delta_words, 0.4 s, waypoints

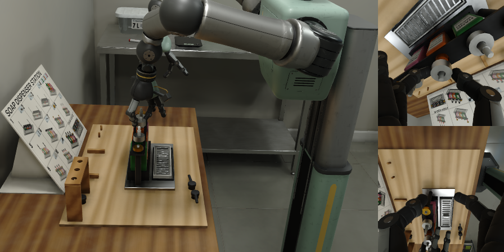R -85 512 1495, 0 100 0, 99 0 13, 42, tips 0 -31 145, 23 101 131, 0 29 146, -23 103 129. L -120 584 1251, -11 99 9, -61 1 -80, 28, tips 0 24 144, 23 -87 141, 0 -21 146, -23 -87 141. Base. Camera 764, 3 43 90, 100 -6 0

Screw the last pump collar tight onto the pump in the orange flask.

R right 0 open 1t500500499i500502498m500500500r500499500 L down 6 tipaway 0 close 14t500485495i500500500m500523491r500500500 B500500500
